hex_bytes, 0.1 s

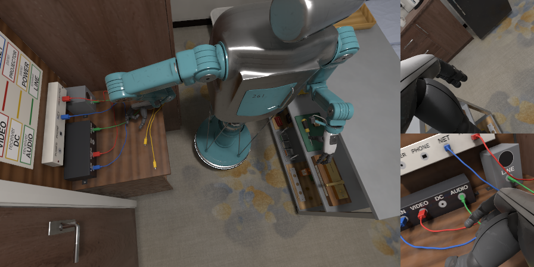R -280 922 388, -31 49 -81, -94 0 35, 34, tips 15 13 124, 15 80 125, 7 43 74. L 567 867 254, -1 100 6, -21 -6 98, 96, tips 15 12 123, 21 -106 124, 4 -106 125. Base. Camera 994, 4 94 35, 100 -5 0

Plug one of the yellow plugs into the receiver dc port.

7A67828088E480277CA4F800800800800800800800800800800800800800800800000800800800800800800800800800800800800
